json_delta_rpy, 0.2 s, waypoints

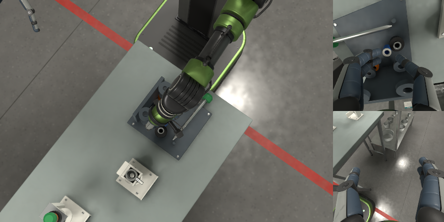R 547 -338 141, 70 36 -61, 47 -88 2, 126, tips 0 -75 146, 12 74 147, -12 74 147. L 505 211 73, -1 -1 -100, 93 -37 0, 31, tips 0 25 146, 12 -24 146, -12 -24 147. Base. Camera 690 358 1309, -17 -12 -98, -59 81 0

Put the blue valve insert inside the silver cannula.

{"right": {"position": {"x": 0.1, "y": 0.2, "z": 0.0}, "rotation": {"roll": -0.1, "pitch": -0.1, "yaw": 0.0}}, "left": {"position": {"x": -1.9, "y": -0.1, "z": -16.6}, "rotation": {"roll": -0.7, "pitch": 0.1, "yaw": -3.5}, "grip": 0.21, "thumb": {"thumb_x": 0.0, "thumb_y": -4.0, "thumb_z": -1.0}, "index": {"index_x": 0.0, "index_y": 2.0, "index_z": 0.0}, "middle": {"middle_x": 0.0, "middle_y": 3.0, "middle_z": 0.0}}, "base": {"forward": 0.1, "left": -0.1, "turn_left": 0.0}}
